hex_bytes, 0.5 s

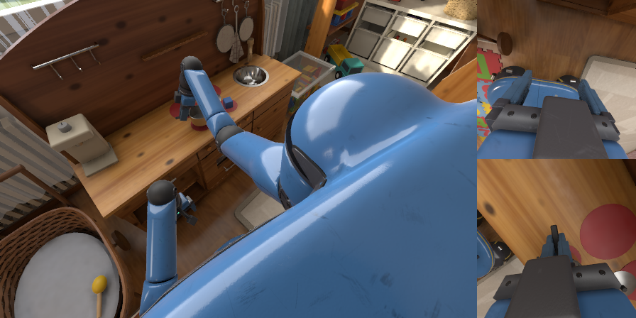R -242 603 623, -34 93 -13, -34 0 94, 11. L -214 728 219, 0 100 0, 70 0 71, 94. Camera 1181, 0 83 55, 100 0 0

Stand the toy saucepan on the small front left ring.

78181390F7F97F680AFF3800800800800800800000
